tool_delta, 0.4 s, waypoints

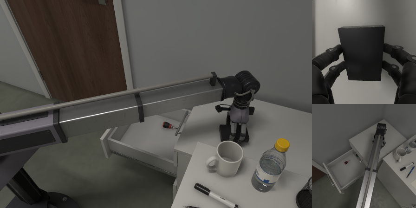R 288 838 649, -1 100 -7, 8 7 99, 66, tips 18 -43 147, 18 39 147, -18 40 146, -18 -42 147. Camera 1485, -3 71 70, 100 4 0

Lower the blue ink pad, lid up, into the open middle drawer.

R635568496499497454486t500508499i500483497m500483497r500521497
